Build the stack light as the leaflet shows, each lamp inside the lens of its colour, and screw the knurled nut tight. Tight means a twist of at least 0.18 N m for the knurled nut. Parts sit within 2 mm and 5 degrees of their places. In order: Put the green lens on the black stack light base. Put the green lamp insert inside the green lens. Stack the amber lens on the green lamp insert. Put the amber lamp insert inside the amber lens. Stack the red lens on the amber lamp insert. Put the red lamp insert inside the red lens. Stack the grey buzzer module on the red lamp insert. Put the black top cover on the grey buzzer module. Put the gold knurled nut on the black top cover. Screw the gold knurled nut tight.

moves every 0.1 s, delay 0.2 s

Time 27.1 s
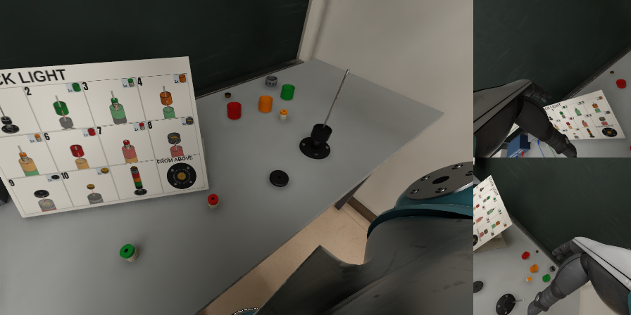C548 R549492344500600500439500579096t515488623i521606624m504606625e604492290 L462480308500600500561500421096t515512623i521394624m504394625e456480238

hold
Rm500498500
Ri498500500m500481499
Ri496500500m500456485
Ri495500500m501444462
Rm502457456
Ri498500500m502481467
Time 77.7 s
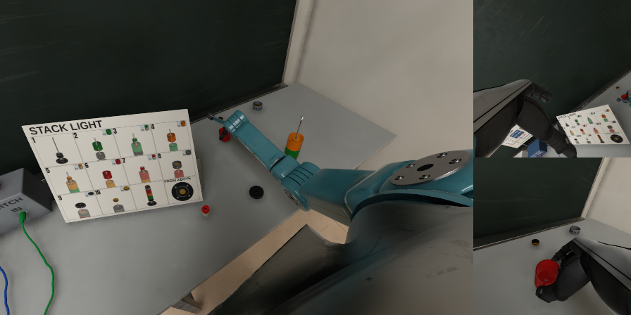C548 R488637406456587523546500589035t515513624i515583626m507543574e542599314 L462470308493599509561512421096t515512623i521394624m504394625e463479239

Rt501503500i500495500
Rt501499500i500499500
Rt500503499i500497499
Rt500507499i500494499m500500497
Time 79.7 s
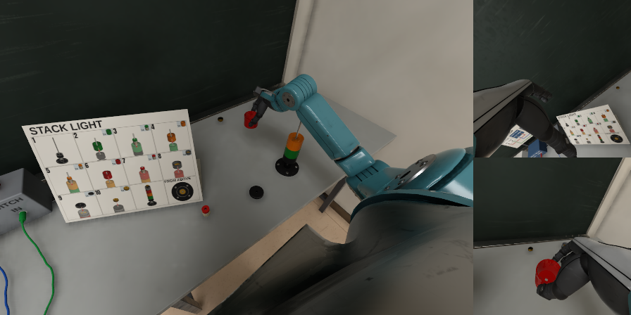C548 R515601386451587504509500600030t515516625i515577625m507544564e579593310 L462470308493599509561512421096t515512623i521394624m504394625e462479239

R534464481499487500500
R535465481499488500500
R536467481499489500500
R536470480499489500500
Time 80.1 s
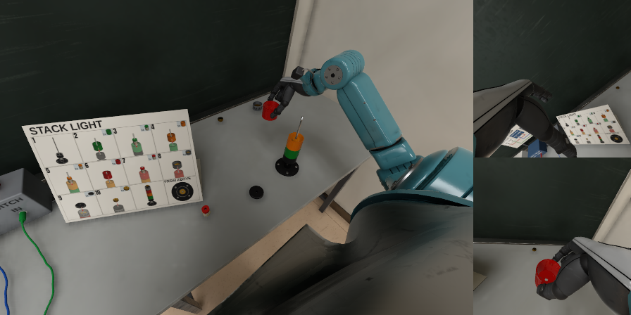C548 R529586378451587495489500599030t515516625i515577625m507544564e592586308 L462470308493599509561512421096t515512623i521394624m504394625e462479239

R535476480500490500500
R532484482500491500500
R522495488499494500500
R512504494499497500500
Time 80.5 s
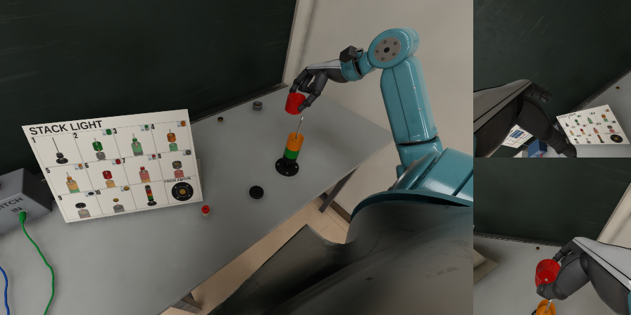C548 R544574369452587488475499597030t515516625i515577625m507544564e597583305 L462470308493599509561512421096t515512623i521394624m504394625e462479239

R505506499
R502503500
hold
hold
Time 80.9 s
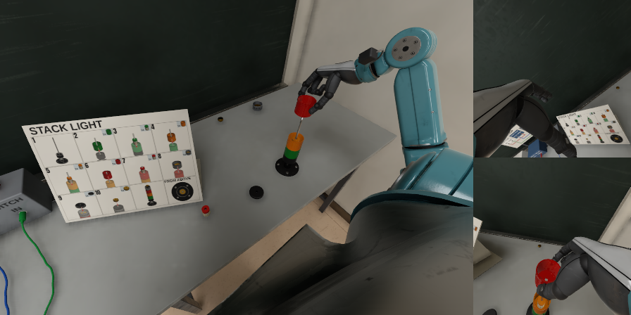C548 R549575366452587485470500596030t515516625i515577625m507544564e598584302 L462470308493599509561512421096t515512623i521394624m504394625e462479239

R501503500
R502507499
R501511499
R500515500499500500500
R499523501498499499500
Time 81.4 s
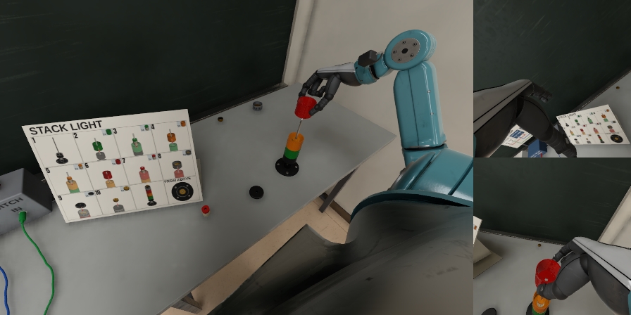C548 R549576366452587485471500596030t515516625i515577625m507544564e598585301 L462470308493599509561512421096t515512623i521394624m504394625e462479239

R499531503496500498500
R499537503495500498500
R500537503495500499500
R500529502497500499500
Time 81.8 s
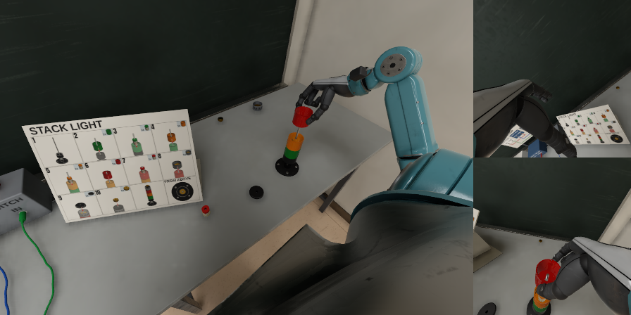C548 R549588367454587481470505595030t515516625i515577625m507544564e597589297 L462470308493599509561512421096t515512623i521394624m504394625e462479239

R499518501
R500510500502501500500
R501505499505501501500
R501503498506500502500
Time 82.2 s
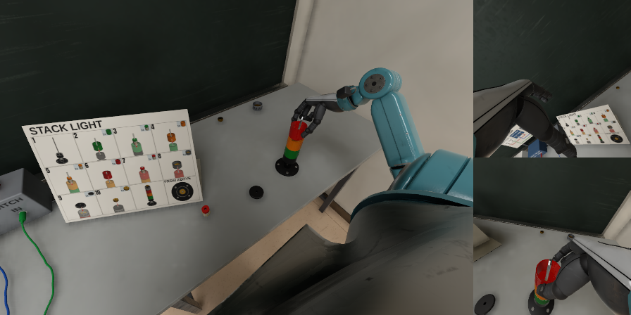C548 R549599367455586478470509595030t515516625i515576625m507544564e595592294 L462470308493599509561512421096t515512623i521394624m504394625e462479239

R501502498505500502500
R501501498503500501500
R500500498
hold
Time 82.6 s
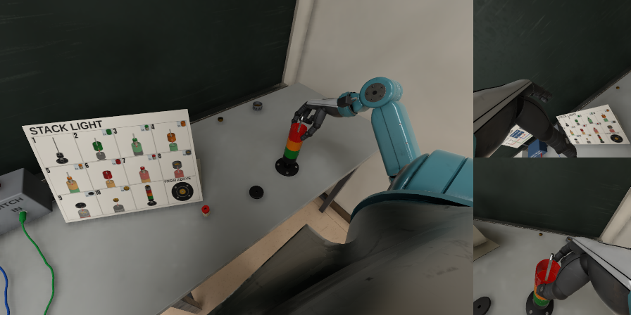C548 R549600366453587485471501596030t515516625i515576625m507544564e594594290 L462470308493599509561512421096t515512623i521394624m504394625e462479239

hold
R500500500
hold
Rt499506499i500496500
Rt500502500i500499500
R500499500t500499500i500501500
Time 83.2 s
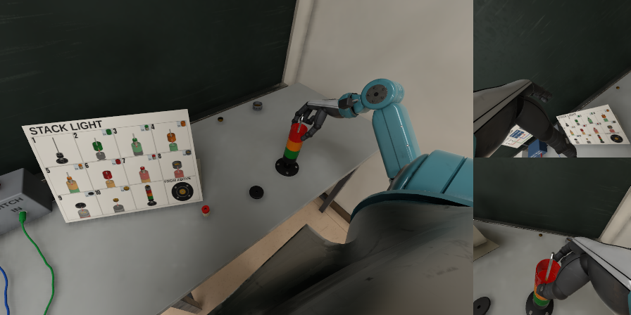C548 R549599366453587485471500596030t515516625i515577625m507544564e594594290 L462470308493599509561512421096t515512623i521394624m504394625e462479239

Rt500498500
R501499500t500498500i500501500
R506498502t500497500i500502500
R514497504t500494500i500506500m500500502
R527494508t500493500i500507500m500499505
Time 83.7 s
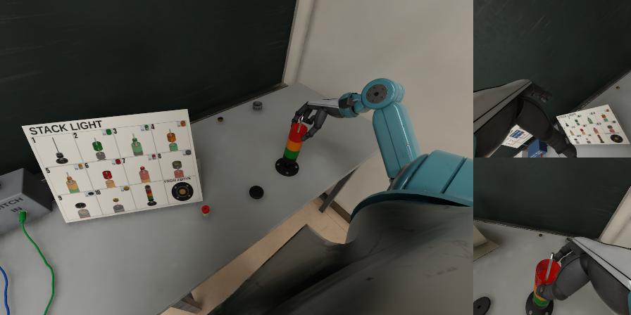C548 R549599366453587485471500596032t515514625i515578625m507544564e594594290 L462470308493599509561512421096t515512623i521394624m504394625e462479239

R533488510500499500500t500495500m500500506
R512478503500496500500m500500506
R484470494500492500500m500500505
R463471488500490500500
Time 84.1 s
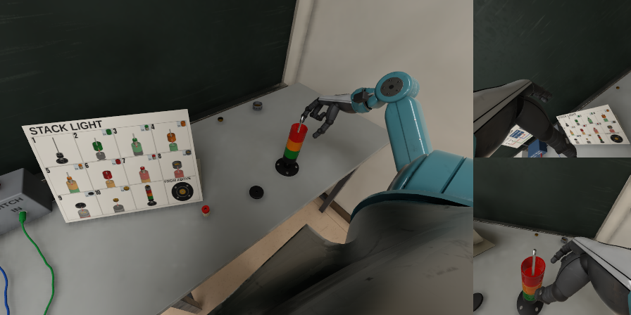C548 R559596369453587485470500595042t515508625i515585625m507544568e597591292 L462470308493599509561512421096t515512623i521394624m504394625e462479239

R453476485500489500500m500500502
R448485485500487500500
R447493485500485501500
R447505485500485501500
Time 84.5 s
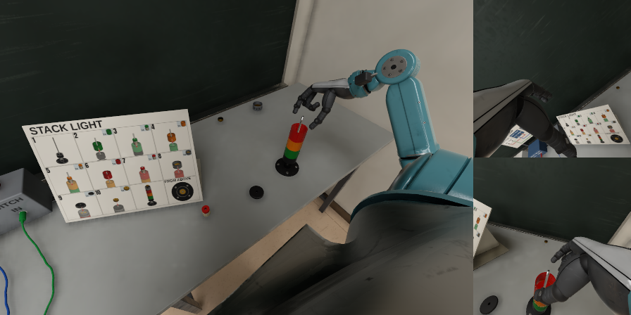C548 R547585365455587479458500591043t515507625i515586625m507544573e598586299 L462470308493599509561512421096t515512623i521394624m504394625e462479239

R449515483500486501500
R452524481500487501500m500500501
R455529479500488501500
R458532477500490501500e483517498
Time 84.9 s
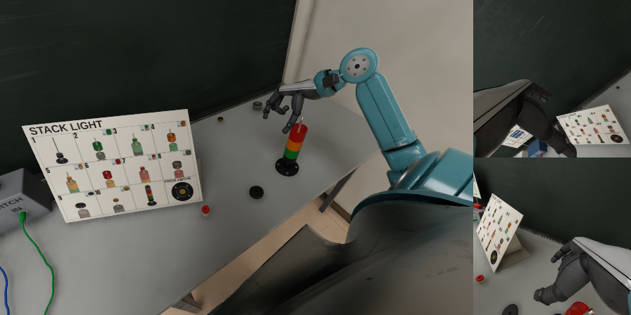C548 R523587356462587469437500578043t515507625i515586625m507544574e593586306 L462470308493599509561512421096t515512623i521394624m504394625e462479239

R460533475500491501500e482519495
R461534474500492501500e482519493
R462534474500493500500e482518492
R464535473500494500500
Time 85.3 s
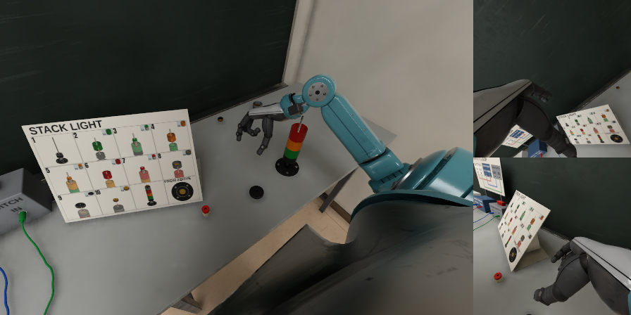C548 R507599347466587464427500569043t515507625i515586625m507544574e588591305 L462470308493599509561512421096t515512623i521394624m504394625e463479239

R466535473500495501500
R469534474500495501500
R474531476500496500500
R482523483
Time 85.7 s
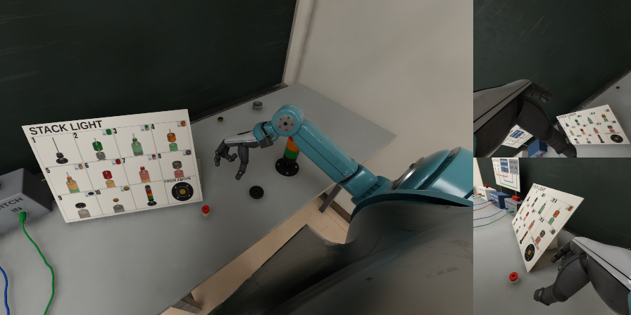C548 R492614336469587460421500562043t515507625i515586625m507544574e580598301 L462470308493599509561512421096t515512623i521394624m504394625e462479239

R490515489
R496507495
R499502498
hold
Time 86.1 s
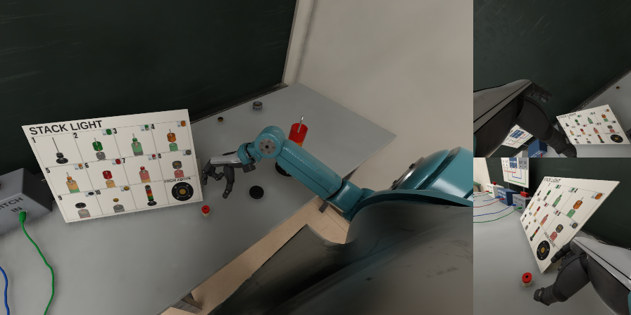C548 R483624328471587459419501559043t515507625i515586625m507544574e576603297 L462470308493599509561512421096t515512623i521394624m504394625e462479239

R500500500500499500500
hold
hold
R498504497t500501500i500497500
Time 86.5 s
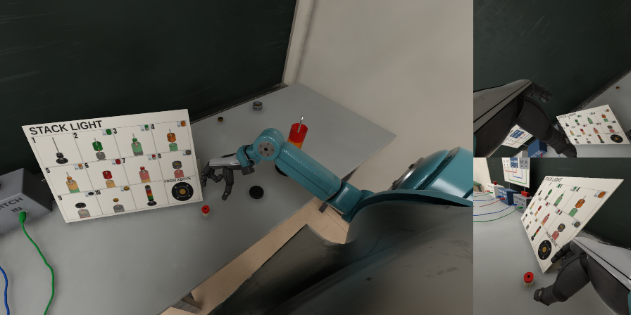C548 R483624328471587459419500558043t515507625i515586625m507544574e575603297 L462470308493599509561512421096t515512623i521394624m504394625e462479239

R495509494t500507500i500491500
R492515490t500510500i500488500
R490519487t500510500i500489500
R489520486t500509500i500495500
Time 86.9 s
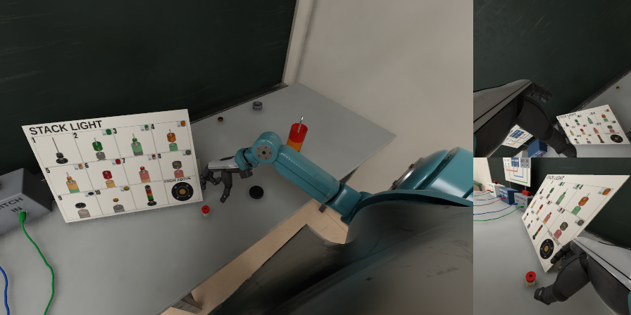C548 R482627326471587459419501558037t515510625i515580625m507544574e575604296 L462470308493599509561512421096t515512623i521394624m504394625e462479239

R490518487501501500500t500499500i500498500
R492515489t500503499i500494499m500500498
R495511492t500502500i500499500m499500500
R497506496i500498500
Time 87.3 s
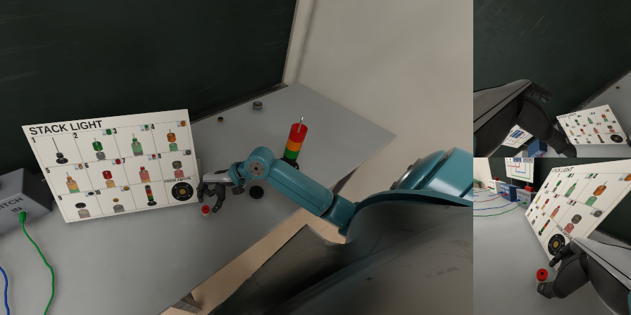C548 R477635320471587460419500558026t515518625i515573625m507544574e573607291 L462470308493599509561512421096t515512623i521394624m504394625e462479239

Rt500507499i500496499m500500498
Rt500501500i500500501m500500501
Rt500501500i500502500m500500501
Rt500501500i500500501
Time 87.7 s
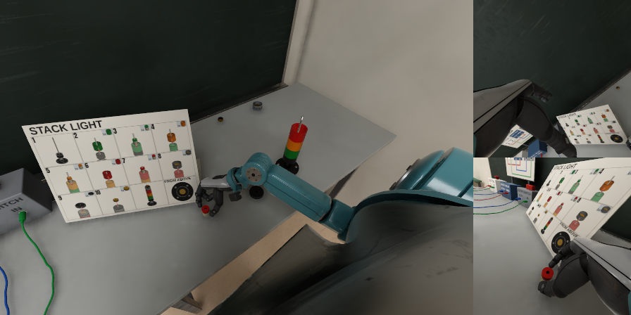C548 R476637319471587460419500559019t515523624i515569625m506544573e572608289 L462470308493599509561512421096t515512623i521394624m504394625e462479239

Rt500504500i500495500
Rt500505500i500495500
Rt500504500i500494500
Rt500504500i500494500
Rt500504500
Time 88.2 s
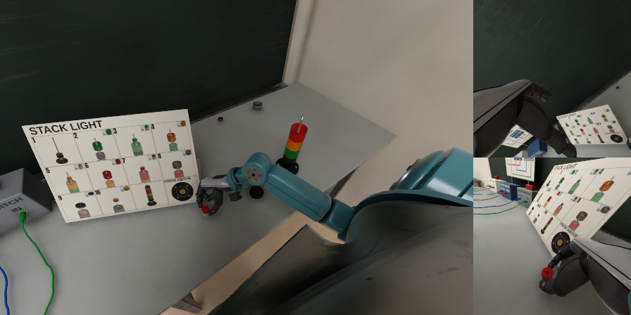C548 R476637319471587460419500559014t515526624i516566626m506544574e572608289 L462470308493599509561512421096t515512623i521394624m504394625e462479239

Rt499500500i500498499
Rt500504499i500495498m500500499
Rt501506498i501493497m500500497
Rt501507498i501494498
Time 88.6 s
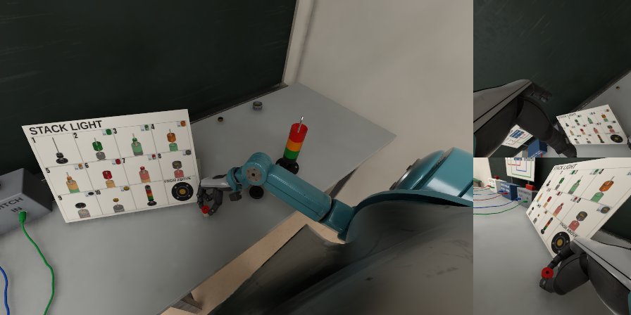C548 R476637319471587460419500559012t515527625i515563625m506544574e572608289 L462470308493599509561512421096t515512623i521394624m504394625e462479239

R500499500i501494499m500500497
R500493500t500507499m500500497
R502486502m500500497
R511476507e507495507
